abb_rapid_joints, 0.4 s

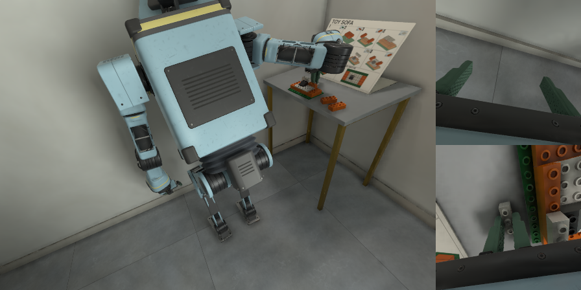R joints -44 34 77 111 78 -87 -32, 68 -657 742, 0 0 -100, 3 100 0, 15. L joints 29 8 -1 31 -72 20 -101, 291 286 236, 49 -22 -84, -8 -97 21, 110. Torso joints 295. Base. Camera -682 204 1251, 74 -23 -63, -43 -89 -18
T_ROB_R: MoveAbsJ [-44.4,33.9,76.7,111.0,78.5,-86.9,-31.8], vmax, fine, tool0;
T_ROB_R: g_MoveTo 14.5;
T_ROB_L: MoveAbsJ [28.9,7.9,-1.4,31.0,-71.7,19.6,-100.9], vmax, fine, tool0;
T_ROB_L: g_MoveTo 110.0;
Set_torso [294.9];
Set_base [0.0,0.0,0.0];

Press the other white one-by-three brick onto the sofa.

T_ROB_R: MoveAbsJ [-47.7,31.5,85.3,115.3,83.3,-92.4,-31.2], vmax, fine, tool0;
T_ROB_R: g_MoveTo 0.4;
T_ROB_L: MoveAbsJ [28.9,7.9,-1.3,31.0,-71.7,19.6,-101.0], vmax, fine, tool0;
Set_base [-0.2,0.0,0.0];
